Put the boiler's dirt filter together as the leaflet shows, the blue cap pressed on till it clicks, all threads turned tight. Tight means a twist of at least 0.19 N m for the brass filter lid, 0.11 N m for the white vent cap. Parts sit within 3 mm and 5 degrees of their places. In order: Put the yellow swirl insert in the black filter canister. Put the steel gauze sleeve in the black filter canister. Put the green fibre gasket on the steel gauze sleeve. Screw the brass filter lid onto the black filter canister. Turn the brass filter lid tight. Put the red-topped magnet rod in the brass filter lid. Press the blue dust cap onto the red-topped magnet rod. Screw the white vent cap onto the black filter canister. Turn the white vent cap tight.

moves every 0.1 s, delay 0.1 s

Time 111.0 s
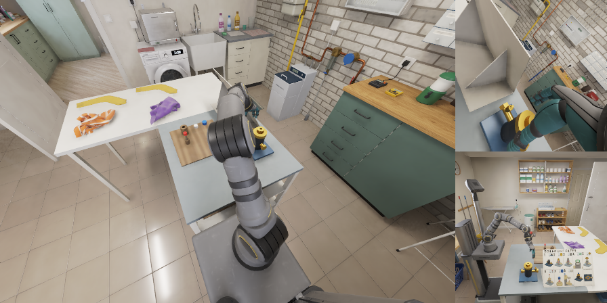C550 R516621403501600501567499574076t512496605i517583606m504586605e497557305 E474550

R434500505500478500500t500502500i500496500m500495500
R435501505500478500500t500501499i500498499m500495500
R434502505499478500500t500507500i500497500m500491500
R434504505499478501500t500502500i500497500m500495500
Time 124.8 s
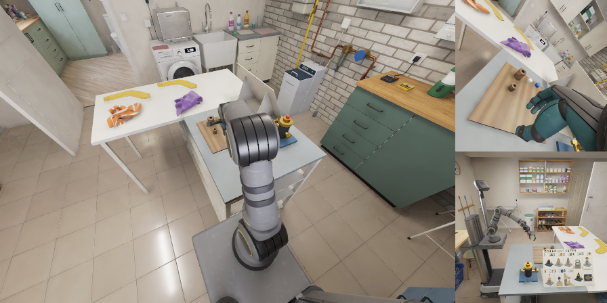C550 R491632396501600500493500600034t513516605i518563605m503563605e502551298 E474550

B496576500
B496575500
B495572500
B496567501
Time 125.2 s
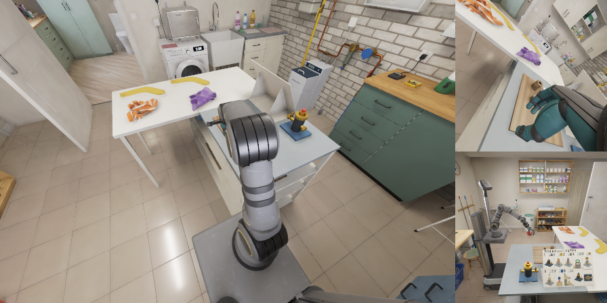C550 R491632396501600500493500600034t513516605i518563605m503563605e503551298 E474550

B496562501
B497556500
B497549500
B498540500
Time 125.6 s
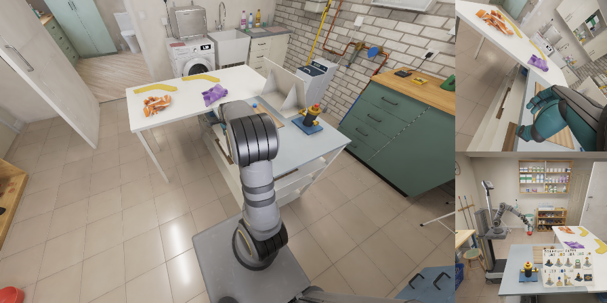C550 R491632396501600500493500600034t513516605i518563605m503563605e505551299 E474550

B498531500
B499522500
B500513500
hold
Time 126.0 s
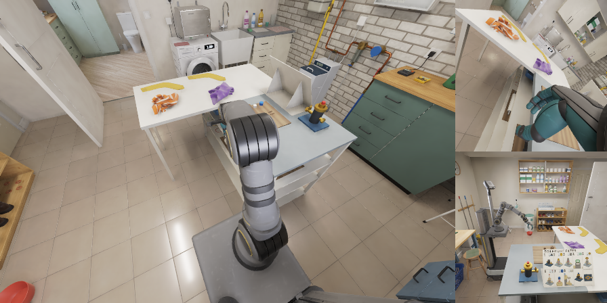C550 R491632396501600500493500600034t513516605i518563605m503563605e506551300 E474550

hold
hold
hold
hold
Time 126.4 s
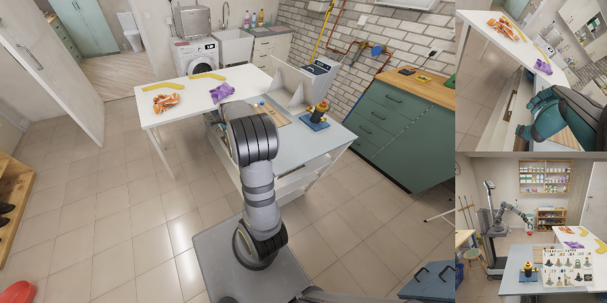C550 R491632396501600500493500600034t513516605i518563605m503563605e506551300 E474550

B501501499
B502502495
B505505488
B509508480
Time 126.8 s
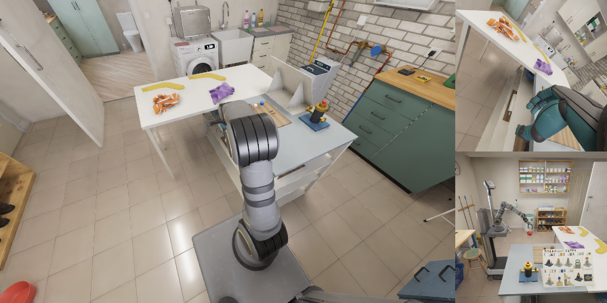C550 R491632396501600500493500600034t513516605i518563605m503563605e506551300 E474550

B513511473
B516513466
B519516459
B523518452
